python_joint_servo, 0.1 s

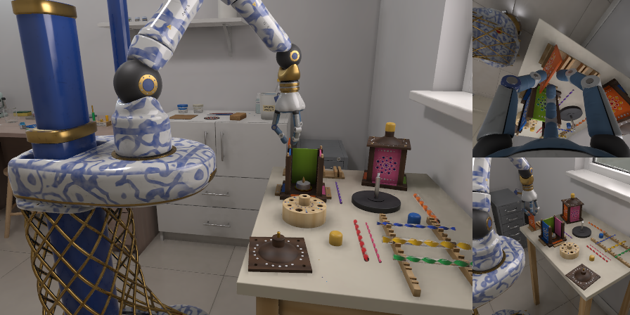R joints -53 31 -16 108 10 40 33, 411 291 114, 5 1 -100, 100 -1 5, 20, tips 0 -17 146, 16 9 146, -16 9 146. Torso joints 527. Base. Camera 463 -757 363, -20 94 -28, 98 21 -2
arm.servo_j([-0.923, 0.539, -0.271, 1.879, 0.171, 0.703, 0.569])
arm.gripper.move(0.020)
arm.move_thumb(0.000, -0.017, 0.146)
arm.move_index(0.016, 0.009, 0.146)
arm.move_middle(-0.016, 0.009, 0.146)
torso.move(0.527)
base.move(0.000, 0.000, 0.000)

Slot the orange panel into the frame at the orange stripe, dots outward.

arm.servo_j([-0.918, 0.553, -0.266, 1.884, 0.176, 0.682, 0.565])
arm.gripper.move(0.012)
arm.move_thumb(0.000, -0.012, 0.146)
arm.move_index(0.012, 0.008, 0.146)
arm.move_middle(-0.012, 0.007, 0.146)
